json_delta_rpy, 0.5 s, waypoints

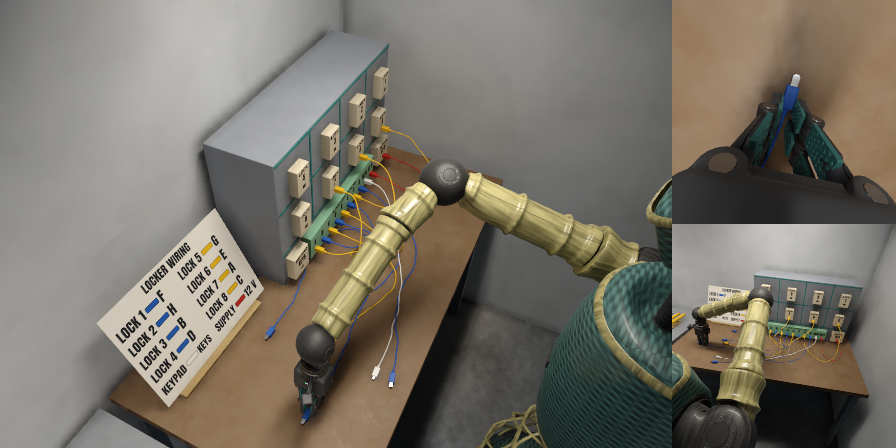R 658 317 23, -1 13 -99, 100 7 0, 14. Base. Camera 295 818 1265, 36 -61 -71, -86 -51 0

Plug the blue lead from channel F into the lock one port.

{"arm": {"position": {"x": 3.0, "y": -30.2, "z": 53.6}, "rotation": {"roll": 0.1, "pitch": -3.0, "yaw": -1.2}, "grip": 0.00}}
